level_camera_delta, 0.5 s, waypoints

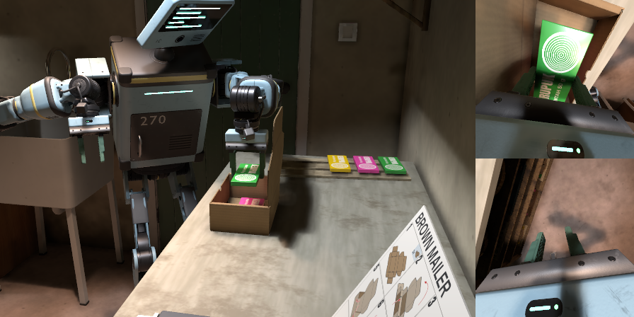R -419 410 1307, 14 91 -38, -93 -2 -37, 40. L 27 433 1244, 3 100 -1, -99 3 17, 67. Base. Camera 556, 0 30 95, 100 0 0

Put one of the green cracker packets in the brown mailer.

R500500500 L500590499500500500498 B500500500
